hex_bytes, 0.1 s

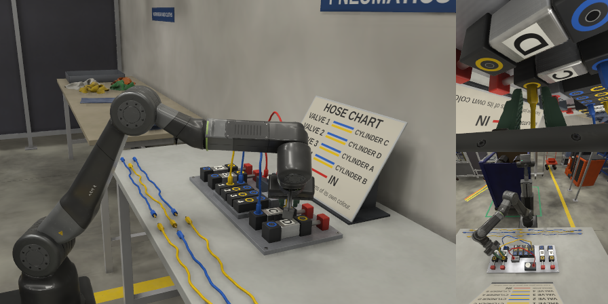R 169 477 1096, 8 71 70, -99 0 10, 24. Base. Camera 551, 0 30 95, 100 -2 0

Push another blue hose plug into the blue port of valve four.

82181E7727F988C7C5C85800800800
